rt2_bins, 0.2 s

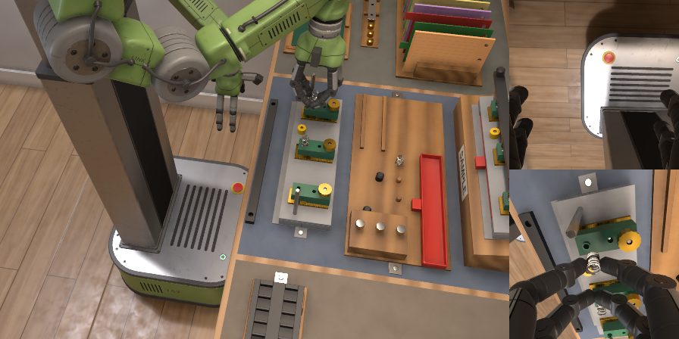R 354 -42 924, -2 -21 -98, 99 -17 1, 9, tips 18 -13 146, 18 12 147, -18 6 145, -18 -6 146. L 126 180 602, 0 0 -100, 0 -100 0, 126, tips 18 74 147, 18 -74 147, -18 -74 147, -18 74 147. Base. Camera 357 -750 1692, -10 55 -83, 99 17 -1

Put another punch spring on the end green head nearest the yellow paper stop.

0 123 131 124 129 128 128 255 128 128 128 128 128 128 128 128 128 128 128 128 128 128 128 128 128 128 0 128 128 128 128 128 128 128 128 128 128 128 128 128 128 128
